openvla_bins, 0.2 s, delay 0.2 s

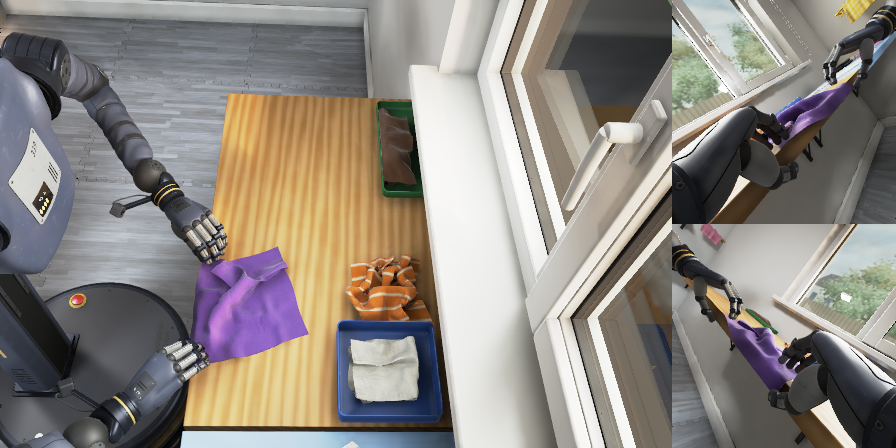R -278 255 1136, 42 1 91, 51 -83 -23, 41, tips 15 19 124, 21 75 125, 4 75 125, -12 74 122, -27 78 110. L -275 71 1289, 44 85 28, -52 -2 86, 36, tips 16 -24 124, 21 -75 125, 4 -75 125, -13 -73 121, -28 -74 109. Base. Camera 1846, 5 -59 -80

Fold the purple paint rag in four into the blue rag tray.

128 128 127 128 128 128 87 128 126 128 128 130 128 128 130 128 128 128 128 128 128 129 127 128 126 128 128 128 70 129 126 128 128 130 128 128 131 128 128 130 128 128 129 128 128 128 128
